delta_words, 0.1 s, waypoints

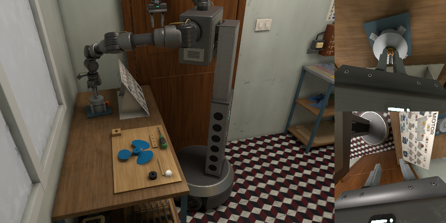R -64 309 1531, 0 100 0, -97 0 -26, 48. L -480 720 1413, -3 100 0, 8 0 100, 15. Base. Camera 842, -1 52 86, 100 2 0

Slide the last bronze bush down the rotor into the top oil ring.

R right 0 L right 0 tipaway 0 close 4 B500500500
